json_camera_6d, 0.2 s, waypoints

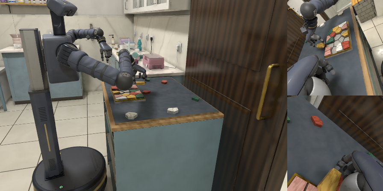R -24 -95 1389, 2 93 37, 97 -10 22, 37, tips 15 11 125, 15 81 125, 6 45 63, -10 42 56, -22 41 51. L -299 -274 1563, -1 93 36, -61 -29 73, 40, tips 15 -9 125, 15 -85 126, 7 -44 74, -10 -41 66, -21 -39 60. Base. Camera 1334, 1 -93 -36
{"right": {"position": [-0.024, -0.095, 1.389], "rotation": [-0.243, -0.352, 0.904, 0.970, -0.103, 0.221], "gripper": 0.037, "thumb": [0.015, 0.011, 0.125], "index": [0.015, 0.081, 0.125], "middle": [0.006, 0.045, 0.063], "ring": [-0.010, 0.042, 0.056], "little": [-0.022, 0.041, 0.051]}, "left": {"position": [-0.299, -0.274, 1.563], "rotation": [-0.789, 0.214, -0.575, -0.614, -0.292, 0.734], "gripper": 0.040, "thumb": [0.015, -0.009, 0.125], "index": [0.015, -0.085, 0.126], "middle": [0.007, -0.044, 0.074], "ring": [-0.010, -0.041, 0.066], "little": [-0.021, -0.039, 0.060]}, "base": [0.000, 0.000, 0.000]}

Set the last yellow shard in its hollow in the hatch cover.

{"right": {"position": [-0.054, -0.080, 1.378], "rotation": [-0.233, -0.350, 0.907, 0.972, -0.091, 0.215], "gripper": 0.021, "thumb": [0.016, 0.024, 0.123], "index": [0.016, 0.069, 0.124], "middle": [0.006, 0.044, 0.064], "ring": [-0.010, 0.042, 0.057], "little": [-0.021, 0.041, 0.051]}, "left": {"position": [-0.299, -0.274, 1.563], "rotation": [-0.789, 0.215, -0.575, -0.614, -0.292, 0.733], "gripper": 0.040, "thumb": [0.015, -0.009, 0.125], "index": [0.015, -0.085, 0.126], "middle": [0.007, -0.044, 0.074], "ring": [-0.010, -0.041, 0.065], "little": [-0.021, -0.039, 0.060]}, "base": [0.000, 0.000, 0.000]}
